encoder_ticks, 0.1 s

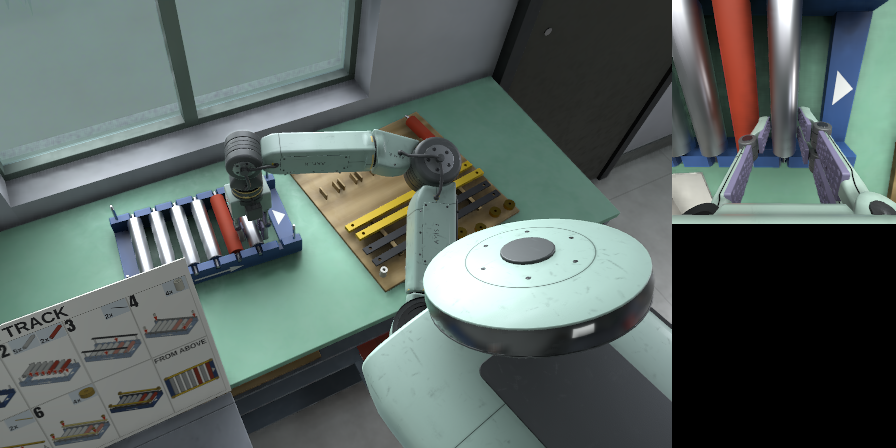R joints 48 112 -80 106 -67 93 75, 680 75 49, 0 0 -100, -25 -97 0, 35. Torso joints 605. Base. Camera 34 403 1083, 44 -39 -81, -60 -79 5
2590,3317,1137,3251,1290,3106,2905,35,605,0,0,2048

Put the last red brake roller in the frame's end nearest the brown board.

2590,3317,1137,3251,1290,3106,2905,35,605,0,0,2048
